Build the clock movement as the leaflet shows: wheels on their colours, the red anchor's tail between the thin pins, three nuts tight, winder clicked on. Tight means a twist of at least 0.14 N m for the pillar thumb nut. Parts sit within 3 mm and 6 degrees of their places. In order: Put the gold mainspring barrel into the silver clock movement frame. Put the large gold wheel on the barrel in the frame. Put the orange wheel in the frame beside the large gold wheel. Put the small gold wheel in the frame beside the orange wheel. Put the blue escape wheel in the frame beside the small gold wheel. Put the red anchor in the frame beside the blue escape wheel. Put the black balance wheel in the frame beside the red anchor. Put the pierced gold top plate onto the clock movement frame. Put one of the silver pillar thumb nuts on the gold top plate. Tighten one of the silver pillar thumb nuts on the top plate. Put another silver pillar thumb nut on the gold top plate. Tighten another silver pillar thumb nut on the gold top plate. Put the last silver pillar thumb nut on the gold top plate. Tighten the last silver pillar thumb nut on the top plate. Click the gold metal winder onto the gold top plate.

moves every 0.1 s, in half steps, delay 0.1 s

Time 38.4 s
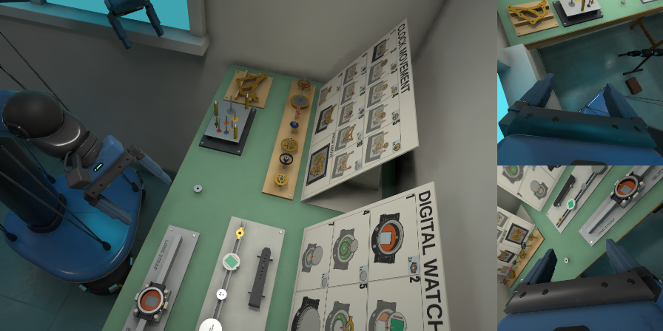C554 R459635328562577482433539437094e348603360 L433635457544575451427498432094e333601458

hold
B502498500
B508491500
B516483500
B524475500
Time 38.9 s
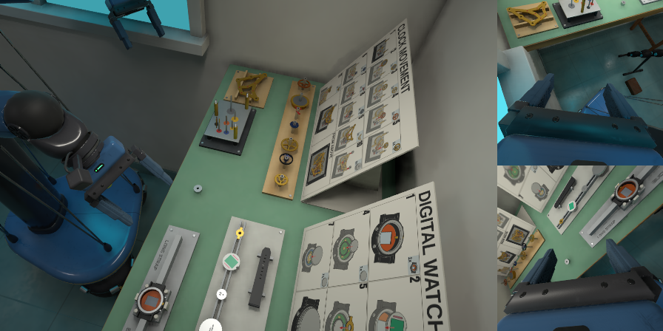C554 R462634326562576482433539437094e351603357 L436634455544575450427498432094e337601454

B530469500
B534464500
B536462499
B537461499
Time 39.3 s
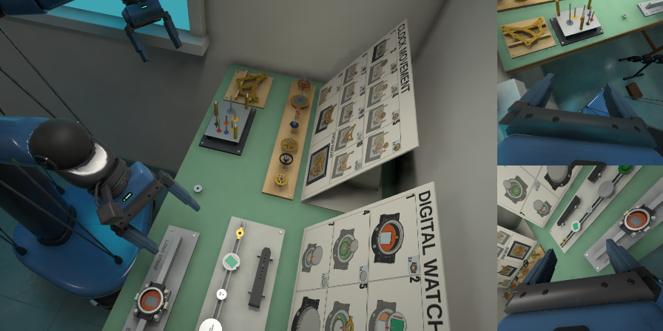C554 R479635310561577482433539437094e367603342 L453635439544575451427498432094e353601440

B535463500
B532467500
B527472500
B520478500
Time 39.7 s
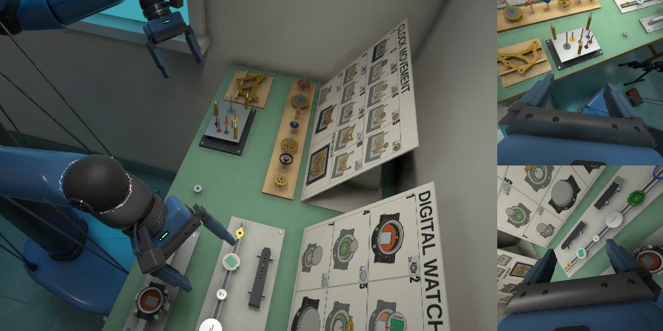C554 R494635296561577482433539437094e382603329 L468635425544575451426498432094e368601426

B513486500
hold
hold
hold
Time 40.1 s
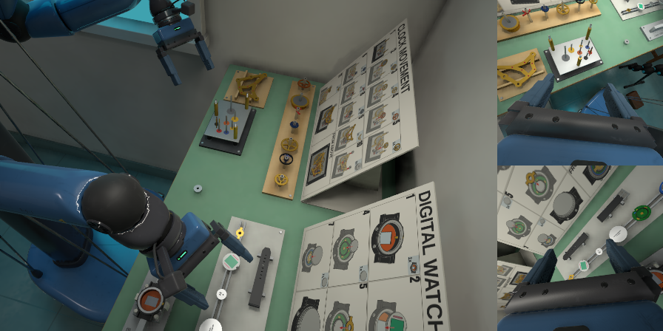C554 R497635293561577482433539437094e385603325 L471635422544575451426498432094e371601423

hold
hold
hold
hold
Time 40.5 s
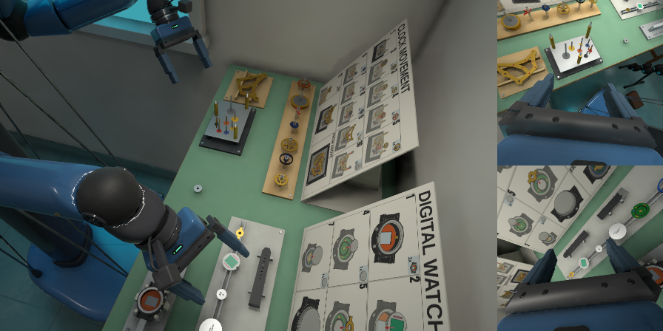C554 R497635293561577482433539437094e385603325 L471635422544575451427498432094e371601423

hold
hold
hold
L502480501502502497500
